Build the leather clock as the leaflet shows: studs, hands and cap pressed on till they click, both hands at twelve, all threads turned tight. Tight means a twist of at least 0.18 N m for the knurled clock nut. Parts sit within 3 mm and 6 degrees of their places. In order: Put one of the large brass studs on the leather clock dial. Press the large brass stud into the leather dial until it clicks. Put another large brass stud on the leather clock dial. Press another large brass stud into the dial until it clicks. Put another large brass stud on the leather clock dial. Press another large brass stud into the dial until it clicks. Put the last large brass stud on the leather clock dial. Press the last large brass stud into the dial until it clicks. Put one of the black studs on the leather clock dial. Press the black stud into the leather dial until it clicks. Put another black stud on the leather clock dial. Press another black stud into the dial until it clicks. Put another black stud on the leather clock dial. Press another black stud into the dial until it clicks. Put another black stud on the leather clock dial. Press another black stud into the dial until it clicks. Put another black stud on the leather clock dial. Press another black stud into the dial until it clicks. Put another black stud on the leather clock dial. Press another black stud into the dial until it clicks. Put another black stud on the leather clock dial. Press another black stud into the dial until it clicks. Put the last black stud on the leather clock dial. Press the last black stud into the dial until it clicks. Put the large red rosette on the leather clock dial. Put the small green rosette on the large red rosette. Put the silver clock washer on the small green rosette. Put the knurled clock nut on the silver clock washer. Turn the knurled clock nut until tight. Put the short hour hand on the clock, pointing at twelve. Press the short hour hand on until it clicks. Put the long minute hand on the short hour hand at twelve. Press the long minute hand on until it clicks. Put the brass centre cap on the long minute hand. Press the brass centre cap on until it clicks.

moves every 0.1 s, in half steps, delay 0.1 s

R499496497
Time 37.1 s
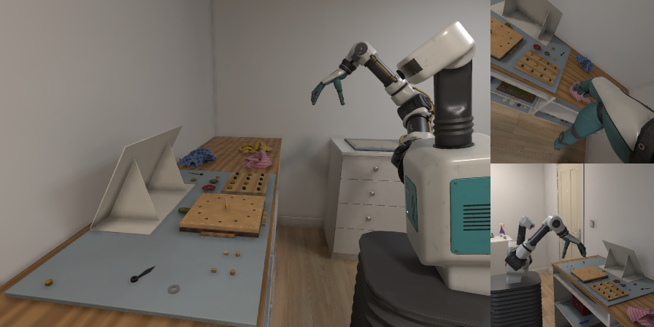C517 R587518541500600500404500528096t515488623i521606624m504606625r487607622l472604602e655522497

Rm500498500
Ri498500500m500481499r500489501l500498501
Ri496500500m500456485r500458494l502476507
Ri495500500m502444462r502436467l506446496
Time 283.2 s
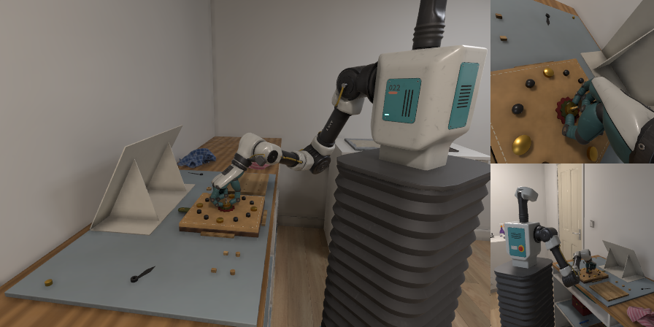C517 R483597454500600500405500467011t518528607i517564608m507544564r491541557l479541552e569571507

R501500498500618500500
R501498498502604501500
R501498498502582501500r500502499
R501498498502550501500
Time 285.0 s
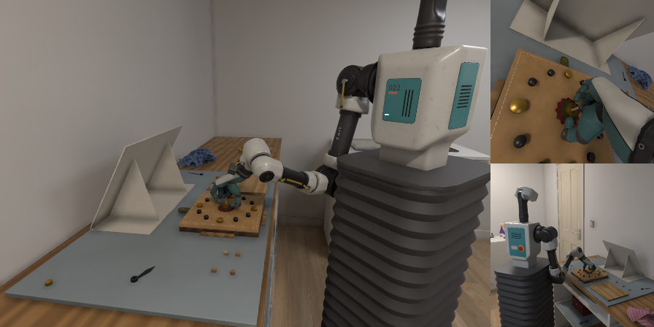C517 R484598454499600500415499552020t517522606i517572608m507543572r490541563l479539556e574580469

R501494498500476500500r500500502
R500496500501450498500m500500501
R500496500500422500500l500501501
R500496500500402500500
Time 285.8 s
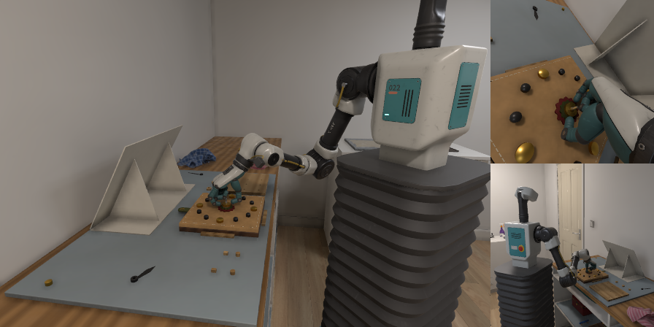C517 R483597454500600501408500461019t517523606i517571608m506543574r490541566l479539559e571574501

R502496494498394499500
R502498497498398499500
R499496497498398499500
R499496497498400499500t500503500i500496500
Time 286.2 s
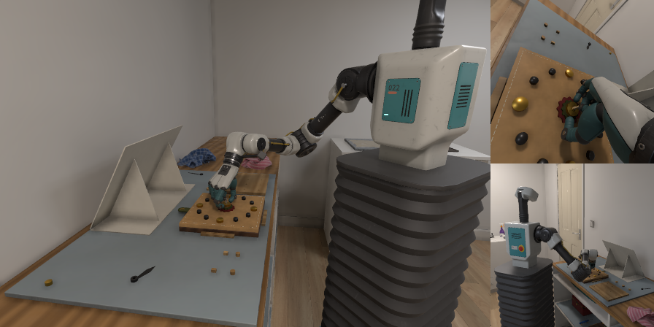C517 R483598454500600501455501410019t517523606i517571608m506543574r490541566l479539560e558557522

R499496494497412498500t500505500i500495500
R501498496497430498500
R502498497498456499500i500501500
Ri500501500
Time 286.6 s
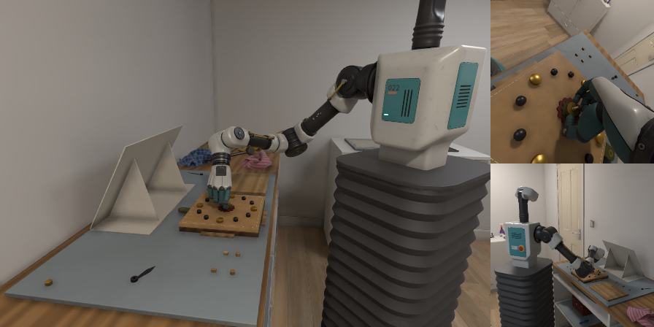C517 R483598453500600500509500400013t517527606i517567608m506543574r490541566l479539560e548556516

Rt500499500i500497499l500500499
Rt500501499i501494498m500500498r500500498l500500498
R500498500500516500500t500503498i501493497m500500497r500500497l501500497
R500498500502538501500t500505499i501493498m500500497
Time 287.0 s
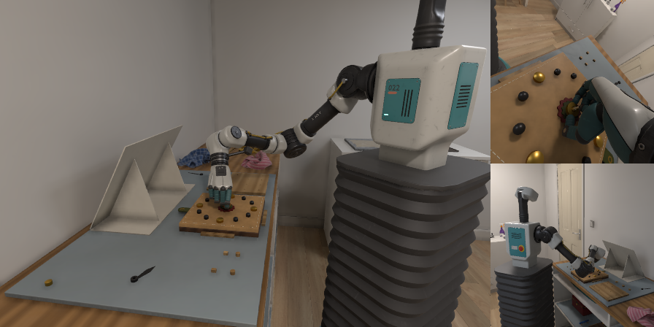C517 R483597453500600500513500401012t517527606i517566607m507543573r490541565l478539559e547556514

R501498503502564501500t501505499m500500497r500500497l501501497
R501498503500586500500m500500497r500500497
R501500503500598500500m500500497l500500498
R502500501500602500500i501493497m500500497r500500497l500500498
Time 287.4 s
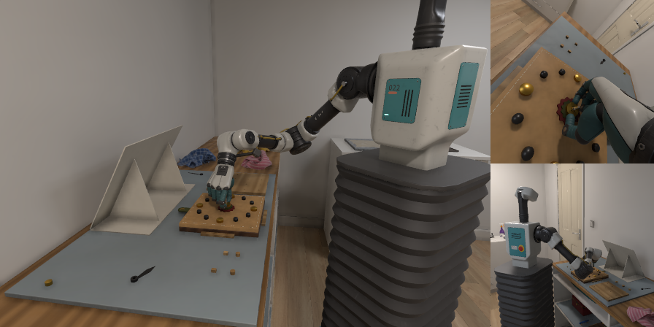C517 R483597453500600500468500405011t518528606i517565608m507544569r490541561l479540555e553554521

R502500501499604502500m500500497l500500498
R502500501501606503500
R502500501502608501500t499504498m500500497r500501497l500501498
R500500500500610500500
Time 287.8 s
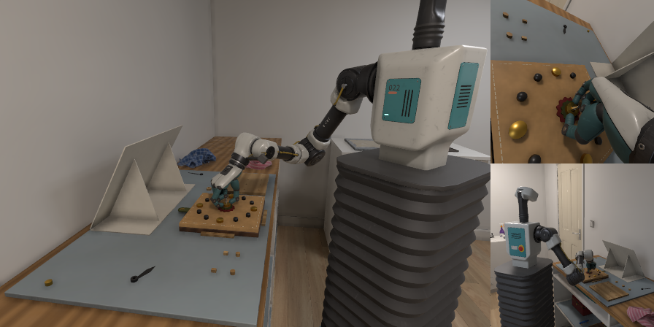C517 R483598454500600500415500448011t518528606i517565608m507544566r490540559l479540553e565565515

R500500500500608500500
R500500500503608499500m500501498r499501499l500501499
R500500500503594499500
R501500498503576499500
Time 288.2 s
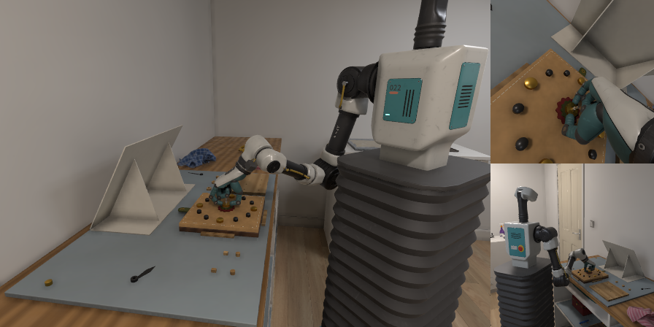C517 R484598454500600500401500516011t518528606i518565608m507544563r490542556l478541551e575579485

R500498500502550501500
hold
hold
hold
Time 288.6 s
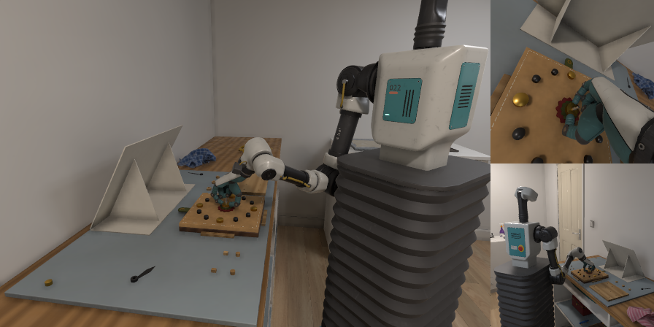C517 R484598454500600500410500544012t517528606i518565608m507545563r490542556l478542551e574580472

Rt500503498i501495498r500501500
Rt500501500i500499500r500501500
Rt500499500i500501500r500499500
Rt499496500i499504500r500499500
Rt499495500i499505500
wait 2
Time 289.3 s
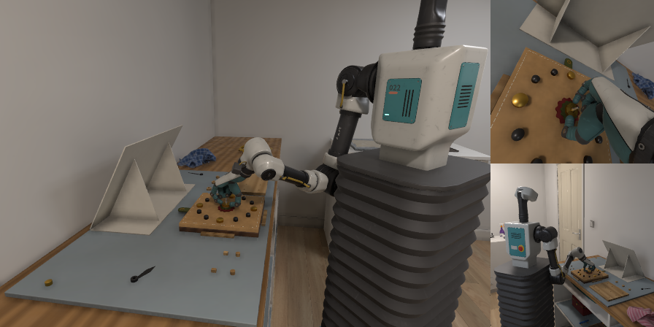C517 R483598454500600500410499544017t517524606i517568608m507545563r490542556l478542551e574580472

R502498497i500501500m500499504r500500503l500499503
Rm500498507r500499504
R501496498m500499509l501498506
R501494498500496500500r500499506
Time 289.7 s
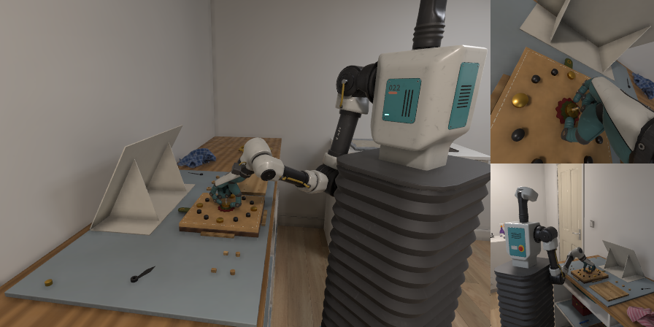C517 R483598454500600500410499544019t517523607i517570608m507543566r490541559l478541553e574580471

R501494498500476500500m500501505l500500503
R501496498500450500500r500500504l500500502
R500496500500416500500r500500502l500500502
R500496500500394500500
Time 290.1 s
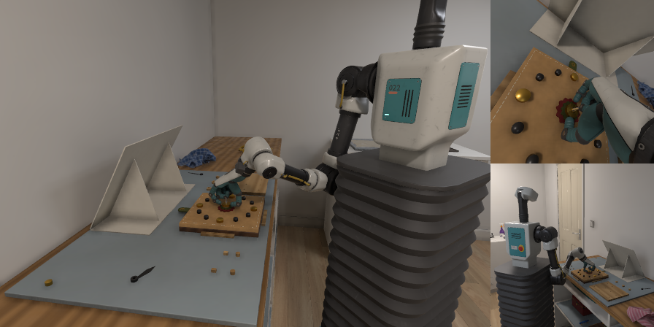C517 R483597454500600501404500529019t517523607i517570608m507543573r490540564l478540558e575580476

R501496498500384500500r500500501
R502496497498386499500
R502496497498390499500
R501496496498394499500
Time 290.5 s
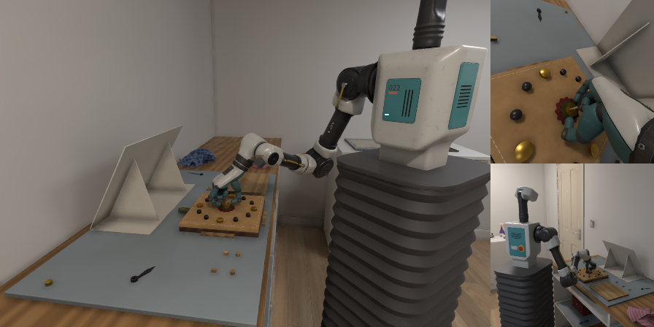C517 R483597454500600501406500467019t517523607i517570608m507544574r490540566l478539559e569571507

R501498496498396499500
R501496496498398499500
R499496497498402499500t501505500i501495500
R499498497498416499500
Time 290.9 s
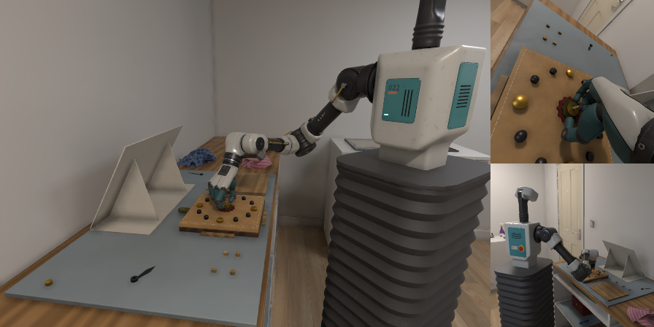C517 R483598454500600501458501409019t517523607i517570608m507544574r490540566l478539559e556556522

R501498496498436499500i500495500
R502498497498464499500t500502500i500500499
Rt499498500i500498499
Rt500506497i502492496m500500499r500500498l501500499
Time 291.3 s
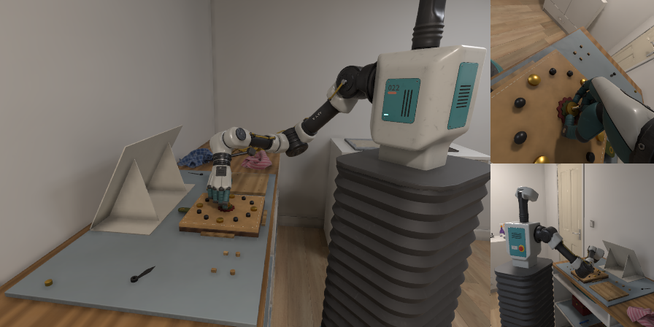C517 R483598453500600500502500400014t518527607i517567608m507544574r490540566l478539559e549555517

R501498498500502500500t501513494i503485493m500500497r500500497l501500497
R500498500500510500500t501512495
R500496500500516500500m500500497r500500497
R502496501502520501500t500507497i501491496m500500497r500500497l501500498
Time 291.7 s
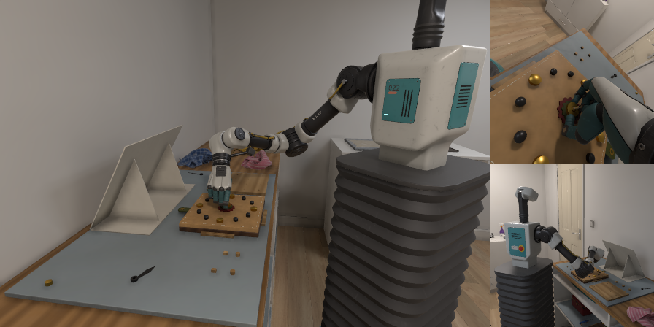C517 R483598453500600500501500400012t517527606i518566607m507544572r490540563l479540557e549555517

R500498500502518501500m500500497l500500498
R500498500500512500500t501509497i501489495m500500497r500500497l500500498
Rt501510496i502487494m500500497l500500498
R501496498t501509497i502488495m500500497r500501497l500501498
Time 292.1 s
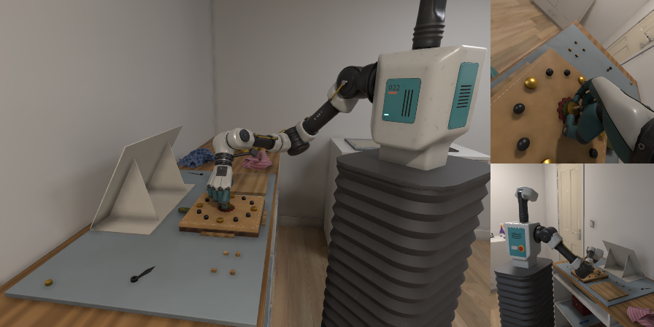C517 R483598453500600500490500401012t517528606i518566607m507544568r490540560l479540555e551555519

Rt501510496i502487494m500500497l500501498
Rt501512495i502486493m500500497r500501498l500501498
R501498498499516502500m500501498r500501498
R500498500499538502500t501513494i503484492l500501499
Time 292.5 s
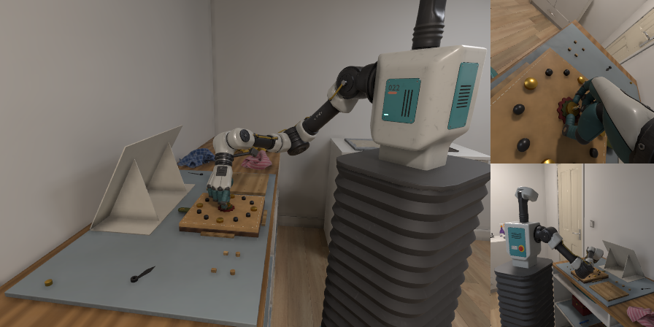C517 R483598453500600500489500401012t517528606i517566608m507544565r490541558l478541552e551555519

R502498501500566500500m500501499r499501499
R502498501500584500500t503517493i504481490r499502499
R503498499500598500500
R503498499499604502500
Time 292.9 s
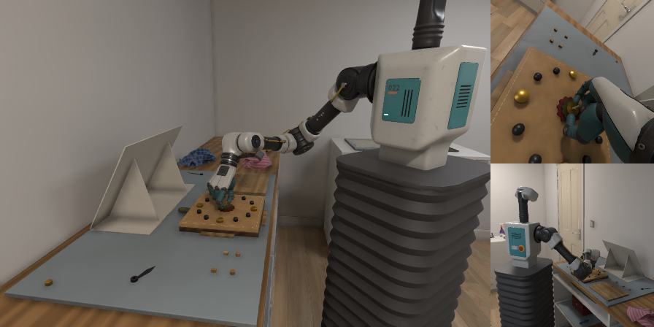C517 R483598454500600500453501412011t516528606i517565608m507545563r490542556l478542551e557556522

R502498501500610500500
R502498501500612500500
R503498499502612501500
R503498499502596501500
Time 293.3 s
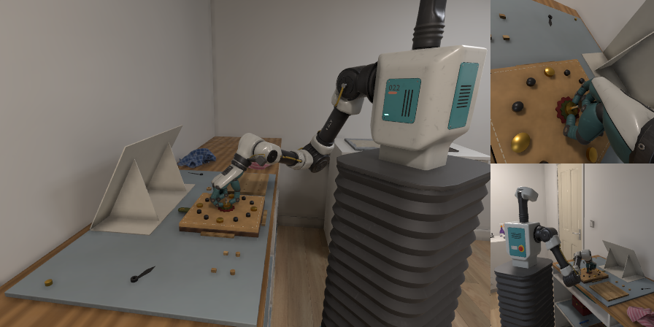C517 R483598454500600500410500456011t516528607i518564608m507545563r490543556l478542551e570572505

R503498499503572499500t506518491
R501498498501542498500
hold
hold
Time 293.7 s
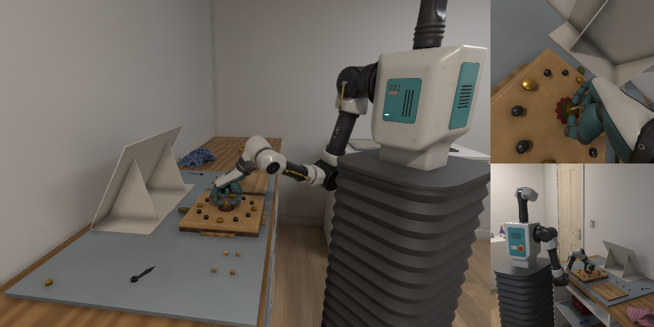C517 R484598454500600500401500515011t513528607i519564608m507545563r490543556l478542551e575580483

hold
Rt504509496i501490496
Rt499500500i500499500
Rt500498500i500502500
Rt499495501i499504500
Rt500491500i499510499m500499503r500499502l500499501
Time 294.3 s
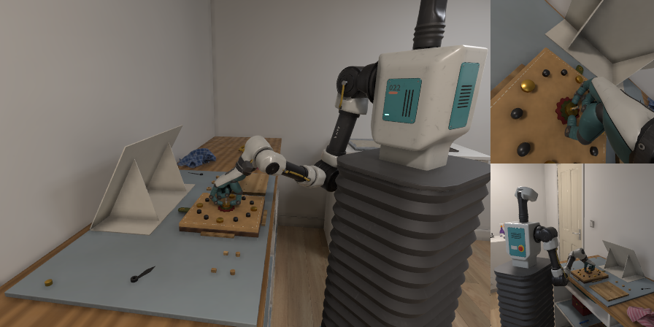C517 R484598454500600500401500516012t513528607i519565608m507545563r490543556l478542551e575580482

Rt502491500i498508499m500499507r501497503l500500503
Rt503496499i499505500m500498507r500498506l500499503
Rt503500499i499501500m500499507r500499504l501498506
Rm500500505r500500503
